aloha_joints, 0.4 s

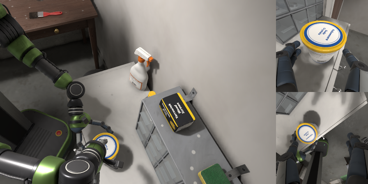R joints -7 34 65 43 -97 91, 659 -70 1082, 4 6 -100, 20 -98 -5, 126, tips 0 -75 146, 12 74 147, -12 74 147. L joints -9 3 64 82 -50 5, 594 29 929, 83 -30 -47, -34 -94 0, 114, tips 0 66 146, 12 -65 147, -12 -65 147. Torso joints 837. Camera 766 -168 1778, -11 50 -86, 93 35 9
[-0.165, 0.047, 1.113, 1.428, -0.867, 0.085, 0.90, 0.000, 0.066, 0.146, 0.012, -0.065, 0.147, -0.012, -0.065, 0.147, -0.117, 0.593, 1.129, 0.757, -1.696, 1.580, 1.00, 0.000, -0.075, 0.146, 0.012, 0.074, 0.147, -0.012, 0.074, 0.147, 0.837]

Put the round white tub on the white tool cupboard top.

[-0.181, 0.191, 0.867, 1.519, -0.842, -0.043, 0.81, 0.000, 0.060, 0.146, 0.012, -0.059, 0.147, -0.012, -0.059, 0.147, -0.117, 0.589, 1.136, 0.758, -1.698, 1.583, 1.00, 0.000, -0.075, 0.146, 0.012, 0.074, 0.147, -0.012, 0.074, 0.147, 0.837]
